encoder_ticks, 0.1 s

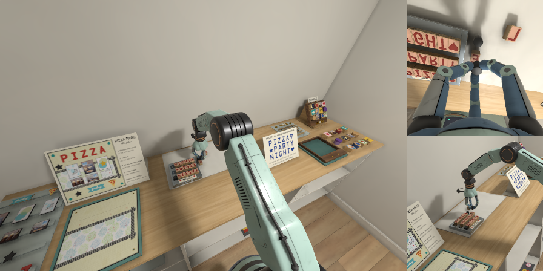R joints 3 51 69 1 55 105, 624 -35 81, 0 0 -100, -31 -95 0, 16, tips 0 -12 147, 15 9 147, -16 8 147. Torso joints 311. Base. Camera 49 178 736, 73 -30 -62, -38 -93 0
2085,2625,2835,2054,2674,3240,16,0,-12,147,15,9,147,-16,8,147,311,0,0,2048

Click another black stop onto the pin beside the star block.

2025,2618,2849,2050,2672,3245,1,0,-7,145,7,5,143,-9,5,144,311,0,0,2048
